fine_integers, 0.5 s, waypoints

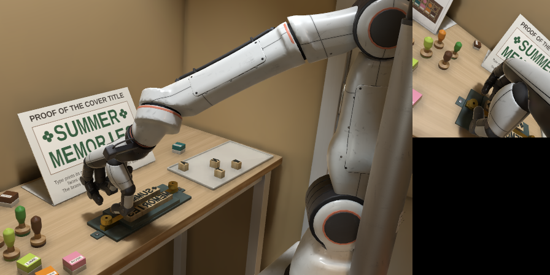R 488 232 54, 0 1 -100, 100 6 1, 18, tips 24 38 154, 24 95 156, 9 61 105, -14 57 93, -31 55 85. Base. Camera -209 731 571, 60 -71 -37, -75 -66 5
48802,23181,5408,-21479,-22851,-191,1837,2417,3832,15444,2427,9456,15624,916,6143,10489,-1392,5725,9319,-3063,5541,8475,0,0,0

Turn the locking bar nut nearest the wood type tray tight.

48801,23185,7353,-21459,-22852,-130,1809,2425,3771,15420,2427,9456,15724,915,6203,10440,-1398,5742,9272,-3046,5525,8500,-8,8,0
